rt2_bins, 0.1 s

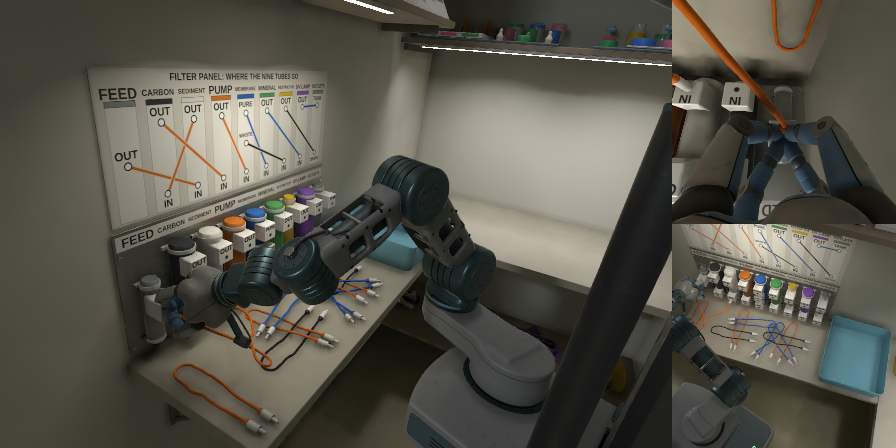R 538 430 999, 78 24 -57, 16 81 56, 5, tips 0 -16 154, 14 0 155, 0 8 152, -8 0 152. Base. Camera -102 664 1472, 64 -65 -40, -68 -72 8

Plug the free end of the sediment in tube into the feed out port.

0 125 128 128 128 128 128 255 128 128 129 129 128 128 128 128 128 128 128 128 128 128 128
